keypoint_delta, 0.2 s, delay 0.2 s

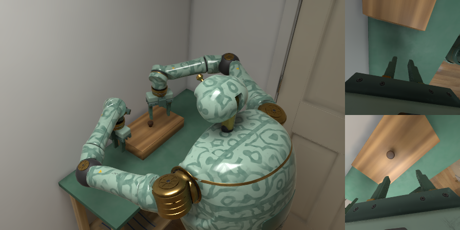R -44 986 1210, 0 100 -1, 94 1 34, 70. L -208 1024 1039, 1 100 0, 78 -1 -63, 30. Base. Camera 1944, 1 63 77, 100 -1 0

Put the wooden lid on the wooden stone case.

done
